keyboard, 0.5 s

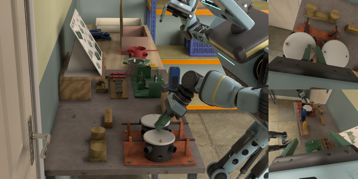R 192 460 2009, -31 64 -70, -92 -40 4, 110. L 103 706 1437, -58 81 -4, -7 0 100, 18. Camera 1630, 1 37 93, 100 -2 0

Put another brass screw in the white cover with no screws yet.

L> r11 z3
